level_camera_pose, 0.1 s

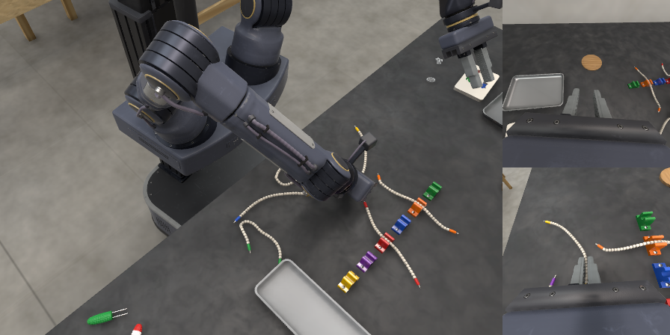R 231 777 510, 48 73 48, 70 0 -71, 5. L 496 645 674, 40 64 -65, -85 0 -52, 27. Camera 793, -1 82 57, 100 1 0
R558694378548573548570500429005 L624661419540564435415500448027

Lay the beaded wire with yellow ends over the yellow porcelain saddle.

R558691378550573546568500427000
